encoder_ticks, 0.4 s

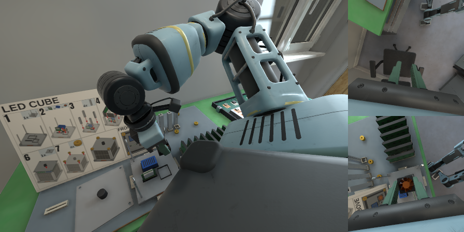R joints -14 139 56 131 121 -89 16, 334 -238 983, -18 -30 -94, -84 54 -1, 37. L joints 149 78 -82 122 116 -116 126, 346 382 1083, 0 0 -100, -97 25 0, 26. Torso joints 364. Base. Head -55 38. Camera 178 -70 1277, 45 -65 -62, -82 -57 0
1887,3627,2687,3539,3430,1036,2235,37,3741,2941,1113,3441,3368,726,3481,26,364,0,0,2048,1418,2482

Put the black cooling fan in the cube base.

1671,3635,2711,3571,3236,1087,2326,0,3740,2942,1111,3442,3367,728,3480,26,365,0,0,2048,1419,2482
